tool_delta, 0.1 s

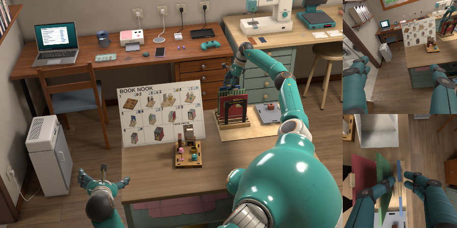R 221 1117 1727, -37 93 -1, -10 -3 99, 18, tips 0 -18 146, 12 17 147, -12 17 147. L -277 881 875, -16 43 89, 96 26 4, 126, tips 0 75 145, 12 -74 147, -12 -74 147. Base. Camera 2152, -4 59 80, 100 7 0

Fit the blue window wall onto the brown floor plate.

R500500499500500500491t500505500i500495500m500495500 L500500500
